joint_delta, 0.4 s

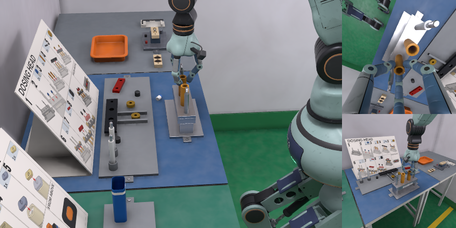R joints 13 7 116 3 47 -16, 375 -92 122, -1 0 -100, 100 2 -1, 21, tips 0 -18 147, 16 10 147, -16 9 147. Torso joints 202. Camera 457 1102 811, -3 -82 -56, -100 3 1

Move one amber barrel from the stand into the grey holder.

R500500500500500500483t500511494i487492492m513492492
